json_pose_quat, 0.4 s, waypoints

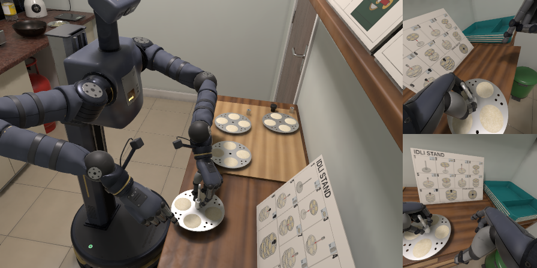R 387 -447 957, 22 39 -89, 88 -48 0, 64, tips 17 -8 124, 15 99 126, 6 44 74, -10 40 66, -21 38 55. L 462 -308 874, -21 -27 -94, -80 60 0, 6, tips 15 -32 124, 15 -61 124, 7 -45 63, -10 -42 56, -22 -42 51. Base. Camera 573 -967 1617, -14 80 -58, 98 21 5
{"right": {"position": [0.387, -0.447, 0.957], "rotation": [0.116, -0.837, -0.495, -0.202], "gripper": 0.064, "thumb": [0.017, -0.008, 0.124], "index": [0.015, 0.099, 0.126], "middle": [0.006, 0.044, 0.074], "ring": [-0.010, 0.040, 0.066], "little": [-0.021, 0.038, 0.055]}, "left": {"position": [0.462, -0.308, 0.874], "rotation": [0.156, 0.442, -0.880, 0.077], "gripper": 0.006, "thumb": [0.015, -0.032, 0.124], "index": [0.015, -0.061, 0.124], "middle": [0.007, -0.045, 0.063], "ring": [-0.010, -0.042, 0.056], "little": [-0.022, -0.042, 0.051]}, "base": [0.000, 0.000, 0.000]}

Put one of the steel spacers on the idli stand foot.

{"right": {"position": [0.388, -0.447, 0.956], "rotation": [0.115, -0.834, -0.501, -0.201], "gripper": 0.063, "thumb": [0.017, -0.007, 0.124], "index": [0.015, 0.100, 0.125], "ring": [-0.010, 0.040, 0.065]}, "left": {"position": [0.462, -0.308, 0.860], "rotation": [0.154, 0.443, -0.880, 0.078], "gripper": 0.000, "thumb": [0.014, -0.032, 0.124], "middle": [0.007, -0.045, 0.064]}}
